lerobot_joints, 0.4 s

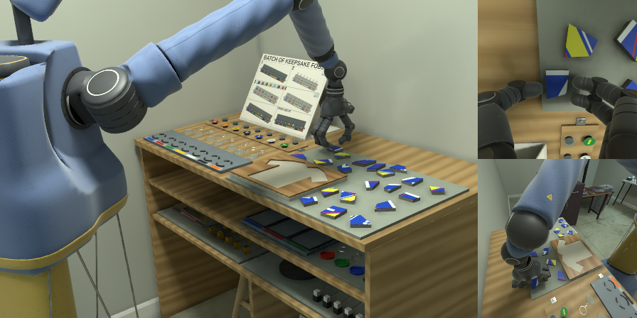R joints -55 141 19 81 -48 35 -20, 840 -579 890, -4 2 -100, -84 54 4, 45, tips 0 -35 159, 15 33 160, -15 33 160. Torso joints 629. Base. Camera -1140 -1144 1579, 85 40 -33, 41 -91 -7
{"j1.pos": -54.6, "j2.pos": 141.0, "j3.pos": 19.2, "j4.pos": 81.1, "j5.pos": -48.0, "j6.pos": 34.8, "j7.pos": -20.3, "grip.pos": 29, "thumb_x.pos": 0.0, "thumb_y.pos": -34.7, "thumb_z.pos": 158.9, "index_x.pos": 15.2, "index_y.pos": 32.5, "index_z.pos": 159.8, "middle_x.pos": -15.2, "middle_y.pos": 32.5, "middle_z.pos": 159.8, "t1.pos": 629.3, "forward.pos": 0.0, "left.pos": 0.0, "turn_left.pos": 0.0}

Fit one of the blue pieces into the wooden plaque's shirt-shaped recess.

{"j1.pos": -55.2, "j2.pos": 140.9, "j3.pos": 19.3, "j4.pos": 81.1, "j5.pos": -47.6, "j6.pos": 34.4, "j7.pos": -20.1, "grip.pos": 26, "thumb_x.pos": 0.0, "thumb_y.pos": -31.7, "thumb_z.pos": 157.9, "index_x.pos": 15.2, "index_y.pos": 27.5, "index_z.pos": 159.8, "middle_x.pos": -15.2, "middle_y.pos": 27.5, "middle_z.pos": 159.8, "t1.pos": 629.2, "forward.pos": -0.1, "left.pos": 0.2, "turn_left.pos": 0.0}
